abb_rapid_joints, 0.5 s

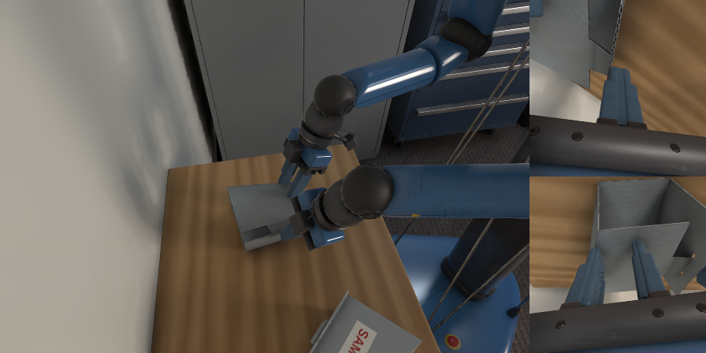R joints -4 -8 102 -3 -70 4, 478 -200 97, 42 -3 -91, -1 100 -3, 33. L joints -30 12 76 13 -56 24, 537 -90 97, 38 -42 -83, 11 91 -41, 0. Torso joints 832. Base. Camera 691 238 673, -23 -63 -74, -91 42 -8
T_ROB_R: MoveAbsJ [-4.0,-7.8,102.4,-3.4,-70.3,3.6], vmax, fine, tool0;
T_ROB_R: g_MoveTo 32.9;
T_ROB_L: MoveAbsJ [-29.6,12.4,75.6,12.6,-55.8,23.8], vmax, fine, tool0;
T_ROB_L: g_MoveTo 0.0;
Set_torso [831.7];
Set_base [0.0,0.0,0.0];

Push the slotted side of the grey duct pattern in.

T_ROB_R: MoveAbsJ [-2.4,-7.9,101.6,-0.9,-69.1,2.1], vmax, fine, tool0;
T_ROB_L: MoveAbsJ [-31.2,13.6,74.6,11.5,-55.7,25.7], vmax, fine, tool0;
T_ROB_L: g_MoveTo 0.4;
